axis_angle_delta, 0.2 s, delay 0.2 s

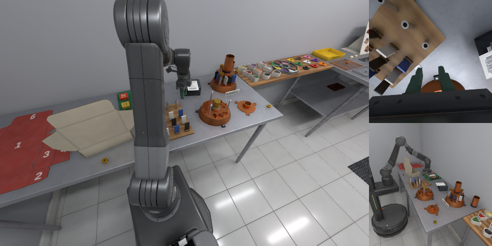R 495 -315 125, -1 0 -100, 71 -71 0, 32. Base. Head -26 49. Camera -99 -35 636, 58 -28 -76, -43 -90 0

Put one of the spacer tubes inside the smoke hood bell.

position: 2.8 3.9 -0.7; rotation: 0.69 -0.72 -0.07 0.3
